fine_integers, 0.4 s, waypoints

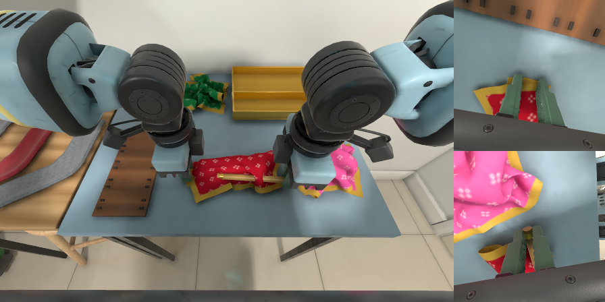R 417 -119 30, 1 0 -100, -100 6 -1, 11. L 444 85 14, 1 -1 -100, 100 0 1, 20. Base. Head 0 54. Camera 245 0 362, 58 0 -81, 0 -100 0
41655,-11893,3006,-21503,22763,-74,1129,44375,8459,1441,22106,22167,-9,1969,0,0,0,17,9498

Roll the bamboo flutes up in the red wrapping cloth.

41610,-12070,3033,-21517,22753,-62,713,44375,8477,1154,22128,22185,-8,1979,-2,3,0,12,9497
